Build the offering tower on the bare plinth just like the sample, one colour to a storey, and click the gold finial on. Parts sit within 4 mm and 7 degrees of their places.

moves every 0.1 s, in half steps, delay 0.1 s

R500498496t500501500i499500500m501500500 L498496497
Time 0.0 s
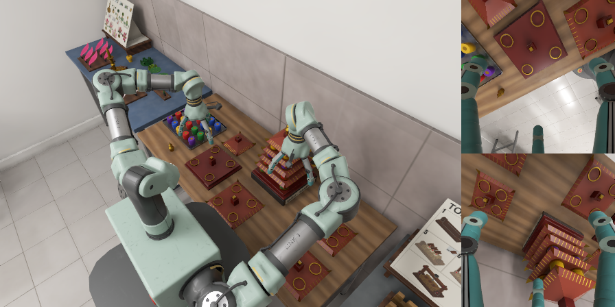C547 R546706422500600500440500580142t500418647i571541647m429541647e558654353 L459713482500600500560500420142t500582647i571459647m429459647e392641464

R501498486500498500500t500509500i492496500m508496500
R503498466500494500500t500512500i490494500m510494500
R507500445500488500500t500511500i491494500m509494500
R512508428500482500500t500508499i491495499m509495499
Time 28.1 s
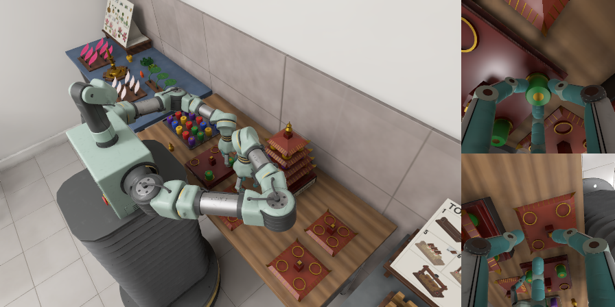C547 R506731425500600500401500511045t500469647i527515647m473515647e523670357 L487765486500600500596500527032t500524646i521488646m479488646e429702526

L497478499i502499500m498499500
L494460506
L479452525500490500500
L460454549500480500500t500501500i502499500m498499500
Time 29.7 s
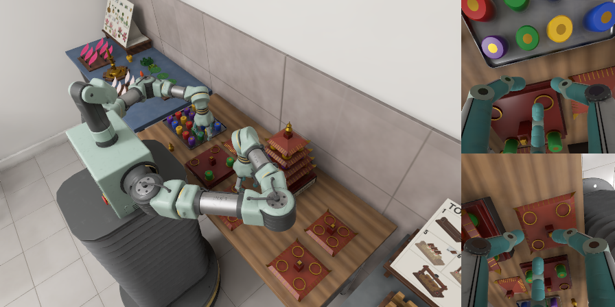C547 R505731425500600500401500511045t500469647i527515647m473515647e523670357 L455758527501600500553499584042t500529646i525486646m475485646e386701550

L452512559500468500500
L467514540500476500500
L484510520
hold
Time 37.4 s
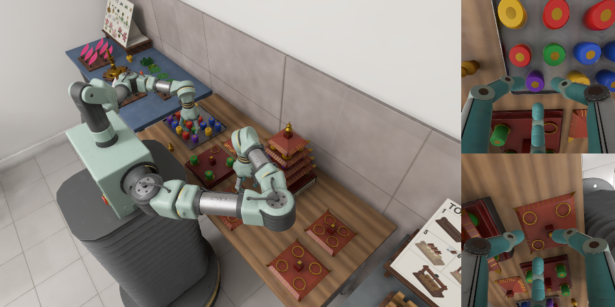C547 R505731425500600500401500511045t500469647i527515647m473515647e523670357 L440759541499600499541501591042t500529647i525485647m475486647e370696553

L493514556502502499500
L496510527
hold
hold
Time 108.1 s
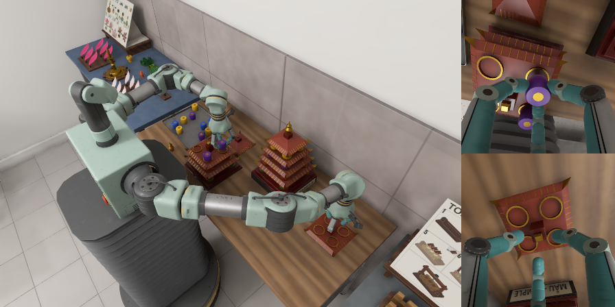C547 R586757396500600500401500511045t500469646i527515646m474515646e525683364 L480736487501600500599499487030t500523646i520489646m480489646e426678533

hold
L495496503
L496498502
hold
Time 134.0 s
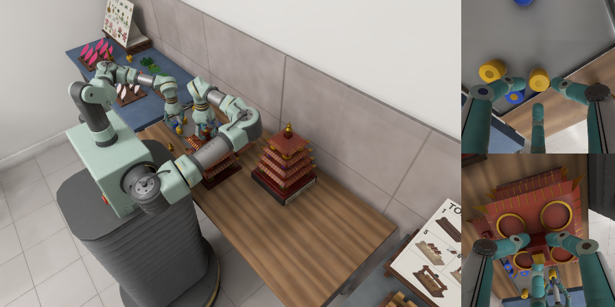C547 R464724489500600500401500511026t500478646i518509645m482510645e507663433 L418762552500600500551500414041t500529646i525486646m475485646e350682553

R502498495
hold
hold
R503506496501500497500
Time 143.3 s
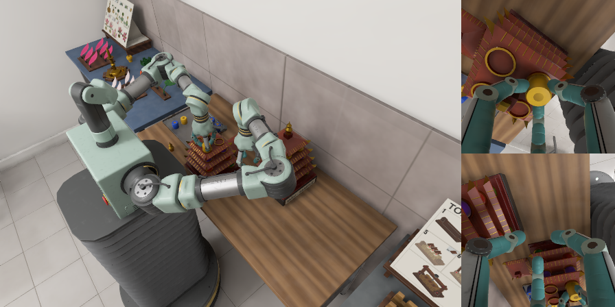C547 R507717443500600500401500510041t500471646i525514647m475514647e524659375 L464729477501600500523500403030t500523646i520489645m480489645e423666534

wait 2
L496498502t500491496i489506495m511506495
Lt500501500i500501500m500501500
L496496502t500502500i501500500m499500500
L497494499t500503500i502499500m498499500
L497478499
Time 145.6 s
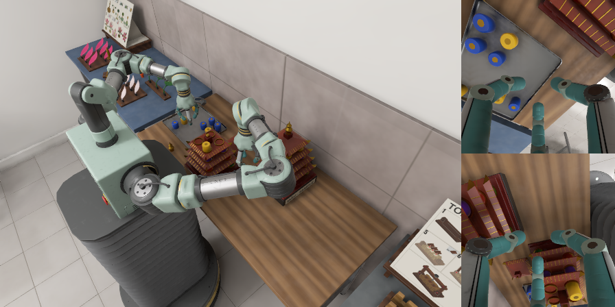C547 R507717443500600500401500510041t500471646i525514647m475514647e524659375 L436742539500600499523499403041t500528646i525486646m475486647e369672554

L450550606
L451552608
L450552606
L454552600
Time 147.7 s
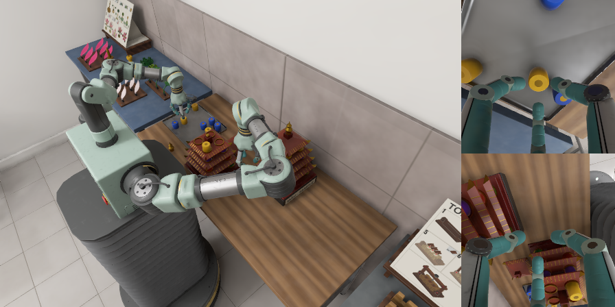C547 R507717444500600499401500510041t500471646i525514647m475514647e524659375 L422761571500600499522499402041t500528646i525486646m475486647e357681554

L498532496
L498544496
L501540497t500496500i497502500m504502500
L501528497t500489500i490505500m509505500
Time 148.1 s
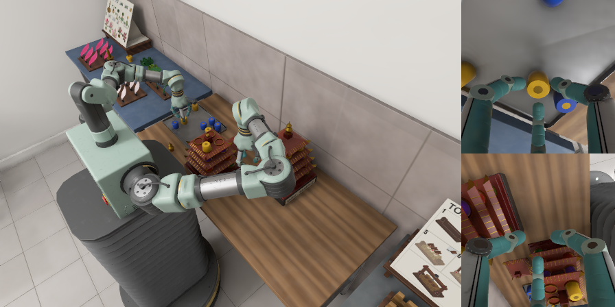C547 R507717444500600499401500510041t500471646i525514647m475514647e524659375 L422768571500600499522499402040t500528647i525486646m476486647e358684554

Lt500495499i494503498m507504498
Lt500499500i499500500m501500500
Lt500493497i491505496m510506495
Lt500485494i482511491m519511490
Lt500480491i476515486m525514486
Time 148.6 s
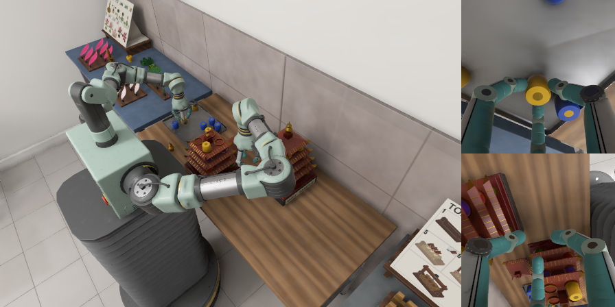C547 R507717443500600499401500510041t500471646i525514647m475514647e524659375 L422770571500600499522499402032t500523646i521488646m480488646e358685554

L499498498
Li477513487
Lm523514487
L499486498
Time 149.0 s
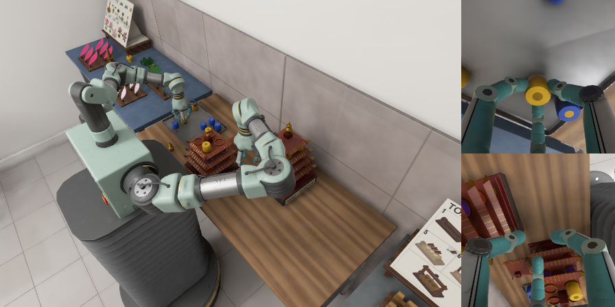C547 R507717444500600499401500510041t500471646i525514647m475514647e524659375 L422770571500600499522499402030t500522646i521488646m481489646e358685554

L499468498
L502440492
L509416479502502499500
L524404460502506499500
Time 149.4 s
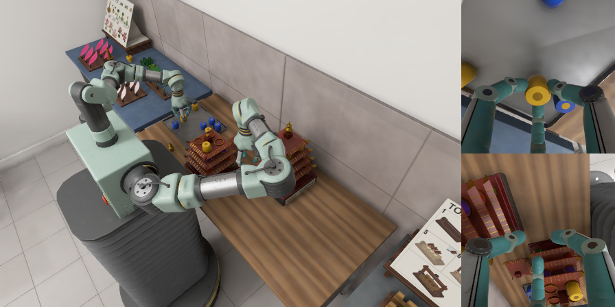C547 R507717444500600499401500510041t500471646i525514647m475514647e524659375 L422762570500600499522499402030t500522646i521488646m481489646e357681554

L540408435501512502500
L553418417499514503500
L559428407498516501500
L562434403500516500500
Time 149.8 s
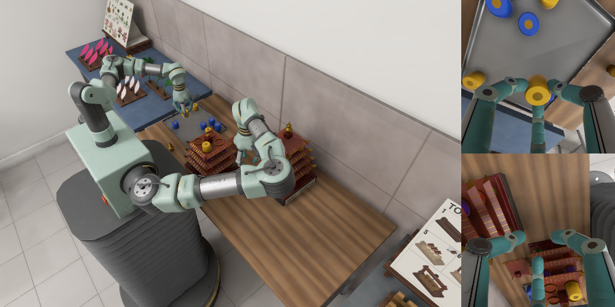C547 R507717444500600499401500510041t500471646i525514647m475514647e524659375 L431747558499600500514500401030t500522646i521488646m481489646e362674554

L561436402500516500500
L560438400500516500500
L561436402500516500500
L563438401500516500500
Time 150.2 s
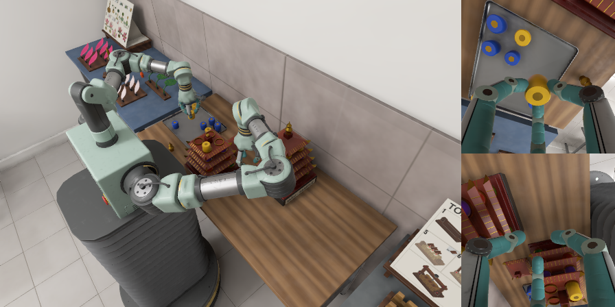C547 R507717444500600499401500510041t500471646i525514647m475514647e524659375 L442736541500600500504500400030t500522646i521488646m481489646e373669554

L563438401498516501500
L561438402498516501500
L561438402499516498500
L561436402499516498500
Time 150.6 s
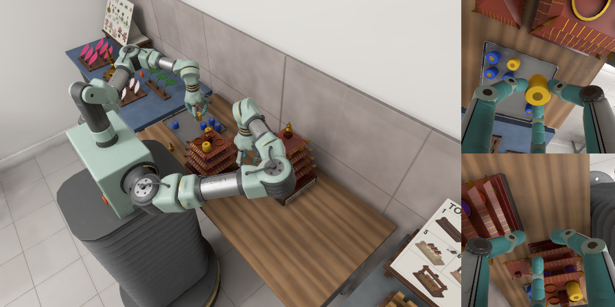C547 R507717443500600499401500510041t500471646i525514647m475514647e524659375 L453726524499600500494500400030t500522646i521488646m481489646e389662550

L561438402499516498500
L561438402500516500500
L561438402500516500500
L562450399500516500500
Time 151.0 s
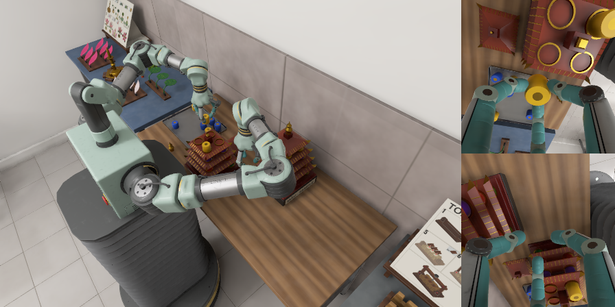C547 R507717443500600499401500510041t500471646i525514647m475514647e524659375 L465715506500600500484500401030t500522646i521488646m481489646e405654543

L562468399500516500500
L555504407498516501500
L542544430499516498500
L525566457499512498500
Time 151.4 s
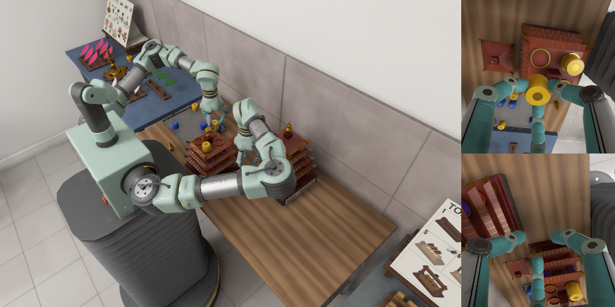C547 R507717443500600500401500510041t500471646i525514647m475514647e524659375 L475714490499600500475500403030t500522646i521488646m481489646e420653533

L508562482499508498500
L500540496499506498500
L497520499
hold
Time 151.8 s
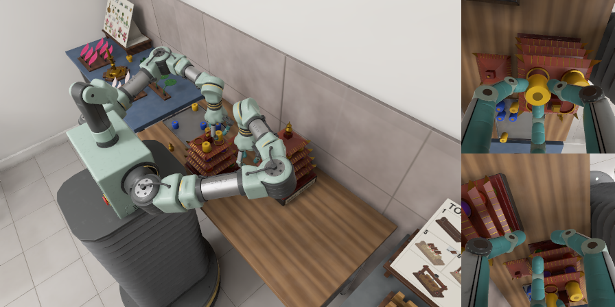C547 R507717443500600499401500510041t500471646i525514647m475514647e524659375 L477723488500600500470500405030t500522646i521488646m481489646e423659532

L497498499500500500500
hold
hold
L496506500
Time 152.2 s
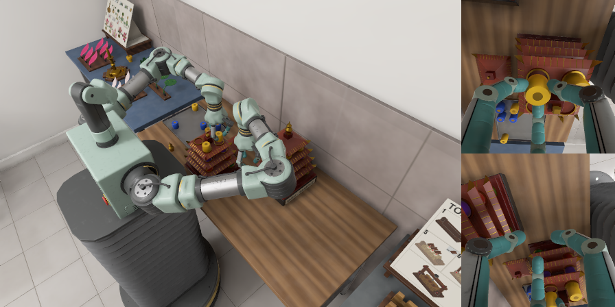C547 R507717443500600500401500510041t500471646i525514647m475514647e524659375 L477724487500600500470500405030t500522646i521488646m481489646e423659532

L494516501
L494520501
L496518502
L498516501
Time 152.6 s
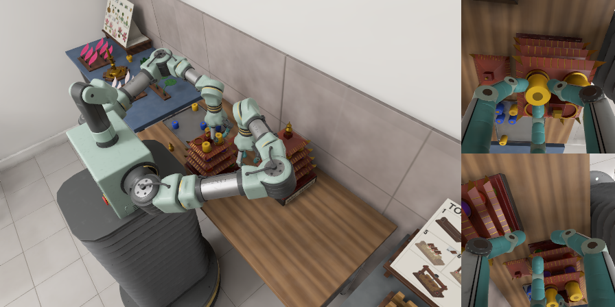C547 R507717443500600500401500510041t500471646i525514647m475514647e524659375 L476727488500600500470500405030t500522646i521488646m481489646e423661533

L496514502
L496508500
hold
hold
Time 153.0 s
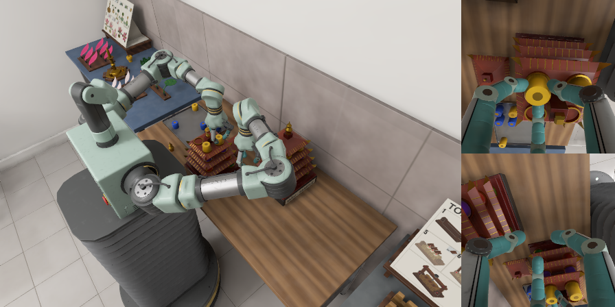C547 R507717443500600500401500510041t500471646i525514647m475514647e524659375 L476729488500600500470500405030t500522646i521488646m481489646e423662533

L497498499t500486493i482510490m517510491
Lt500495498i494504498m506504498
L497496499t500501500i501500500m499500500
L497492499t500502500i502499500m498499500
L496476500t500503500i502498500m497499500
L495458507t500503500i502498500m497498500
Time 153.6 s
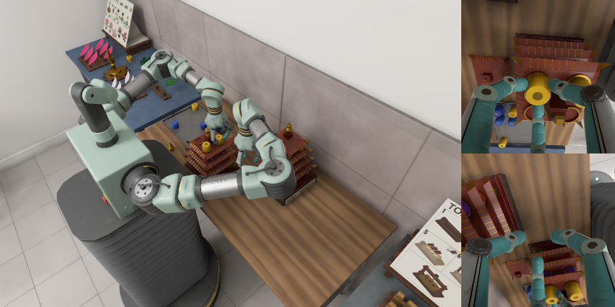C547 R507717443500600500401500510041t500471646i525514647m475514647e524659375 L476728488499600500470500405034t500525646i523487646m479488646e423661533

L486448533500496500500i502499500m498499500
L475452563500492500500t500502500m498499500
L464478594500486500500
L457508611500482500500t500501500m499499500
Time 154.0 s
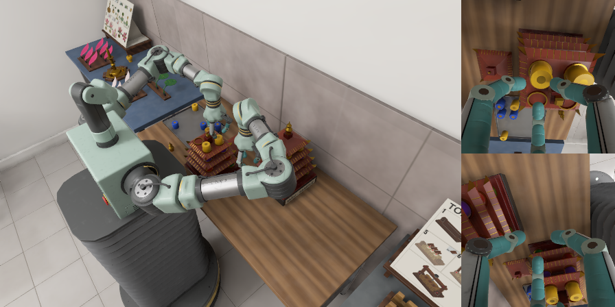C547 R507717443500600500401500510041t500471646i525514647m475514647e524659375 L473720497500600500474500403040t500528646i525486646m476486646e416656537

L454530618500480500500t500501500i500499500
L454540618500480500500
L454542618500480500500
L456542617500480500500
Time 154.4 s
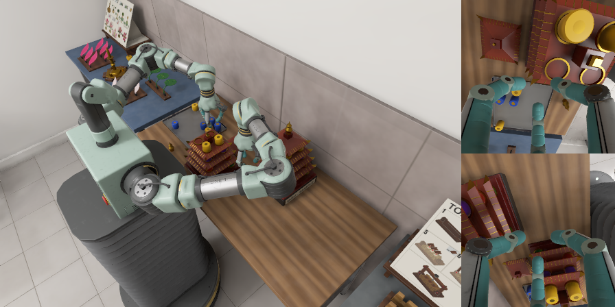C547 R507717443500600500401500510041t500471646i525514647m475514647e524659375 L466726515500600499485499401041t500529646i525485646m475486647e401661546

L456540617502480499500
L456540617502480499500
L455540615502480499500
L455540615501480502500
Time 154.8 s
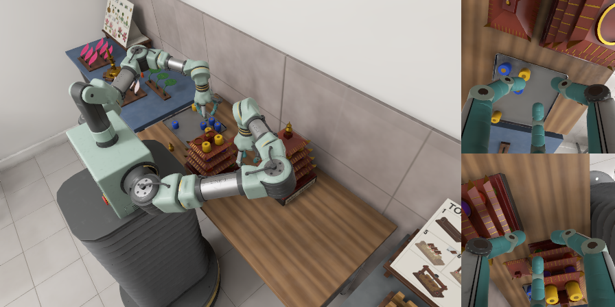C547 R507717443500600500401500510041t500471646i525514647m475514647e524659375 L459733536500600499497499400041t500529646i525485647m475486647e389666551

L455540615501480502500
L456542617500480500500
L455542615502480499500
L458540616502480499500
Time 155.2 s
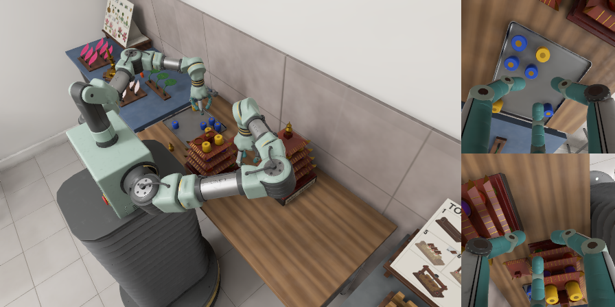C547 R507717443500600500401500510041t500471646i525514647m475514647e524659375 L451741557499600499510499400041t500529646i525485647m475486647e381671553

L457540614502480499500
L457540614502480499500
L455542615503480501500
L456542612503480501500
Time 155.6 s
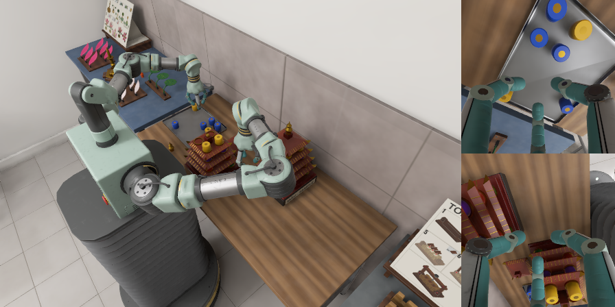C547 R507717444500600500401500510041t500471646i525514647m475514647e524659375 L444749578500600499522499402041t500529646i525485647m475486647e379676554

L461544605502482499500
L465546591502484499500
L474542566502488499500
L483534541503490501500
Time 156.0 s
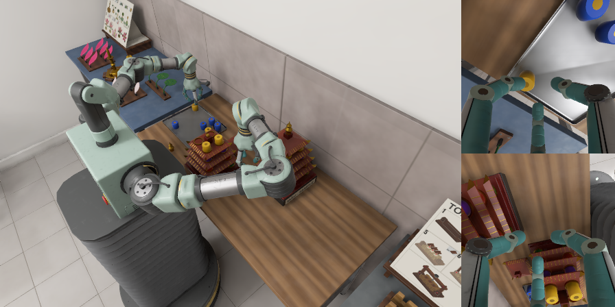C547 R507717444500600499401500510041t500471646i525514647m475514647e524659375 L437757596500600499532499405041t500529646i525485647m475486647e384683553

L492520515
hold
hold
hold
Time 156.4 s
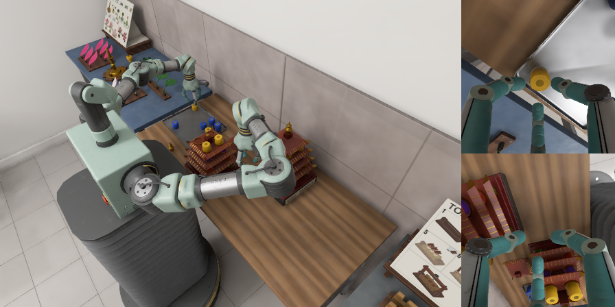C547 R507717444500600499401500510041t500471646i525514647m475514647e524659375 L435762600499600500536500407041t500529646i525485647m475486647e386685552

hold
L499514494
L498530492
L498542492
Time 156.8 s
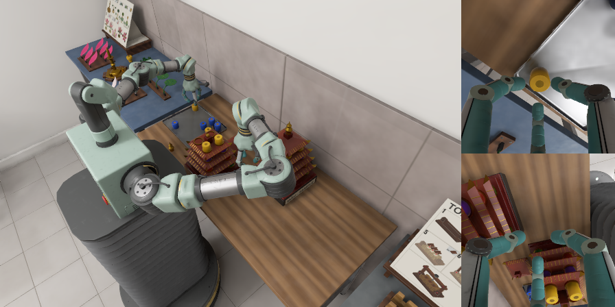C547 R507717444500600499401500510041t500471646i525514647m475514647e524659375 L435764600499600500535500407041t500529646i525485647m475486647e386686552

L499538494t500496500i497502500m503502500
L498526496t500489500i490506500m509506500
L498512496t500495499i494504498m506504498
Lt500498500i498501500m502501500
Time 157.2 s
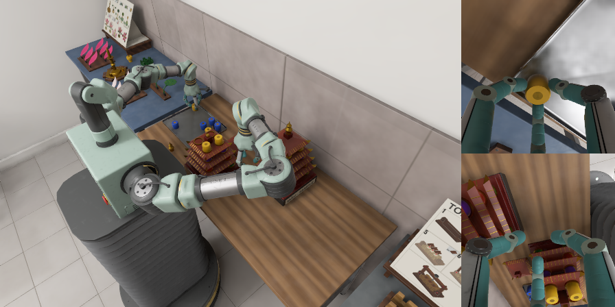C547 R507717444500600499401500510041t500471646i525514647m475514647e524659375 L435770600499600500536500407032t500524647i521488647m479488647e387690552

Lt500493497i492505496m509505496
Lt500486494i483510491m517510491
Lt500480491i475514486m525514486
Lm524514486
Li477513487
hold
L498488496
L498470496
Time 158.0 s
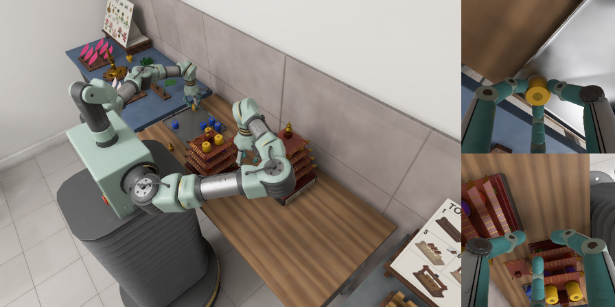C547 R507717444500600499401500510041t500471646i525514647m475514647e524659375 L435770599499600500536500407030t500522646i520488646m480488646e387690552

L500446484
L503428464
L508424434
L512432408
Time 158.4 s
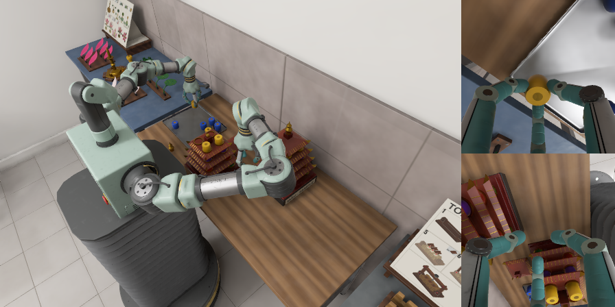C547 R507717444500600499401500510041t500471646i525514647m475514647e524659375 L436760595500600500536501407030t500522646i520488646m480488646e381682553

L516440390
L516446382
L518448381
L518450381
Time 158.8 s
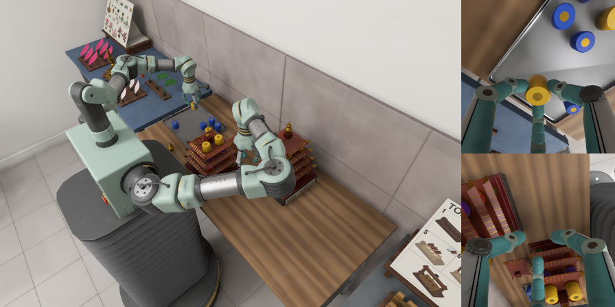C547 R507717443500600499401500510041t500471646i525514647m475514647e524659375 L439750575500600501536501407030t500522646i520488646m480488646e373675554

L518450381
L517450380
L515450381
L518450381
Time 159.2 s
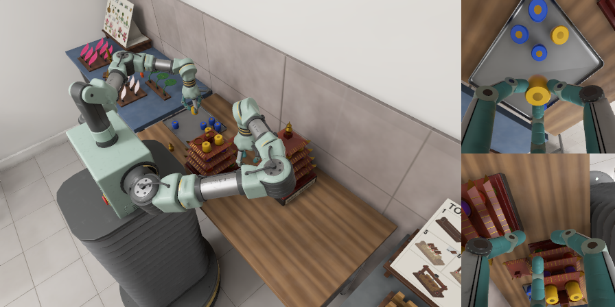C547 R507717444500600499401500510041t500471646i525514647m475514647e524659375 L443740552500600501536501407030t500522646i520488646m480488646e373671554

L516450382
L518450381
L518450381
L518450381
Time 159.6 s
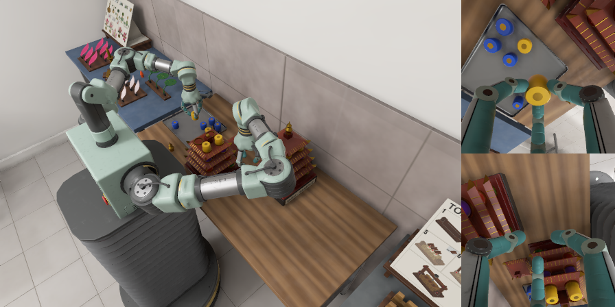C547 R507717443500600499401500510041t500471646i525514647m475514647e524659375 L447732531500600501536501407030t500522646i520488646m480488646e379666553

L516450382
L516450382
L516452382
L518452381
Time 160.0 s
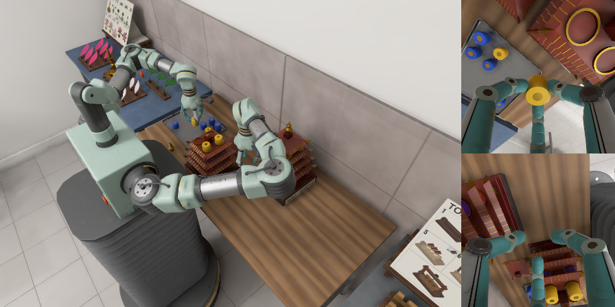C547 R507717443500600499401500510041t500471646i525514647m475514647e524659375 L449725513499600501536501407030t500522646i520488646m480488646e390661550

L516462385
L516478390
L511498410
L507514442
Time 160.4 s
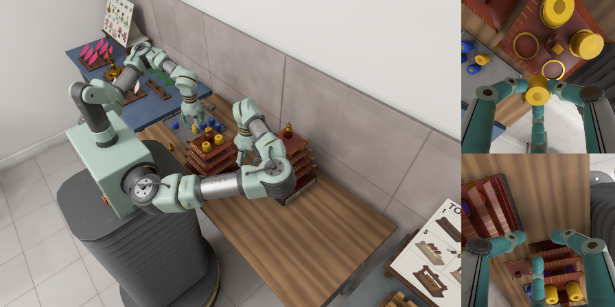C547 R507717443500600500401500510041t500471646i525514647m475514647e524659375 L453721492499600501536501407030t500522646i520488646m480488646e405658544

L501520472497500499500
hold
L496504497
hold
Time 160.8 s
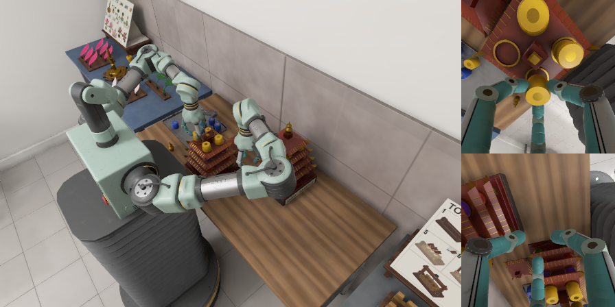C547 R507717443500600500401500510041t500471646i525514647m475514647e524659375 L453723490499600500536500407030t500522646i520488646m480488646e408661543

hold
hold
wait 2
L495500503
hold
